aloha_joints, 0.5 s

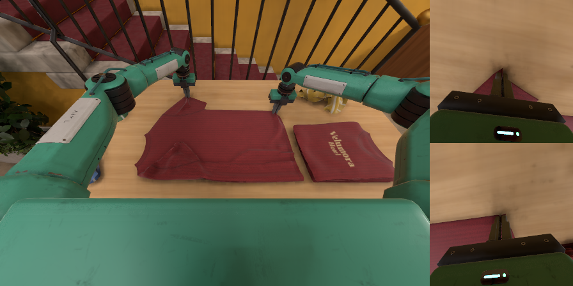R joints 87 43 -104 79 91 -74 -144, 677 -319 834, 0 0 -100, 0 -100 0, 4. L joints 82 10 -94 35 90 -80 -155, 805 159 835, 0 -1 -100, -1 -100 1, 3. Torso joints 608. Base. Head 0 57. Camera 125 -1 1384, 54 0 -84, 0 -100 0
[1.427, 0.172, -1.643, 0.609, 1.575, -1.396, -2.710, 0.03, 1.519, 0.755, -1.812, 1.381, 1.582, -1.296, -2.512, 0.03, 0.608, 0.000, 0.000, 0.000, 0.002, 1.001]

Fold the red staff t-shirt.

[1.425, 0.169, -1.644, 0.604, 1.574, -1.396, -2.712, 0.02, 1.515, 0.749, -1.811, 1.380, 1.581, -1.294, -2.507, 0.02, 0.607, 0.000, 0.000, 0.000, 0.002, 0.999]
